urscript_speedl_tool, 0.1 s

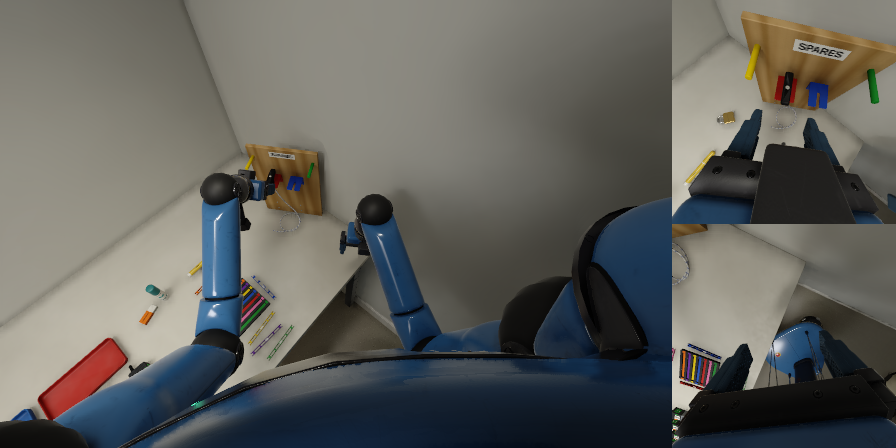R 71 730 352, -5 100 6, 99 6 -11, 94. L -217 637 507, 10 76 65, 99 1 -16, 61. Camera 931, 0 86 52, 100 0 0

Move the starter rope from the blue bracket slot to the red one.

speedl(in_tool([0.000, 0.001, 0.000, 0.00, 0.00, 0.00]), a=5) # right
rq_move(0) # right
speedl(in_tool([-0.093, 0.001, -0.140, -0.02, 0.00, -0.03]), a=5) # left
rq_move(74) # left
